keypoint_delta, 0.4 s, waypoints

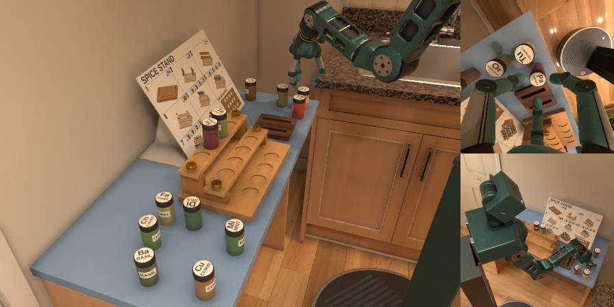R 223 553 1194, 0 100 -1, 23 -1 -97, 49, tips 0 -33 152, 29 17 153, -28 16 152. Base. Camera 680, -2 57 82, 100 3 0

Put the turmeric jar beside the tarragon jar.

R516518551508500508493500496t500500500i499500500m500500500 B500500500
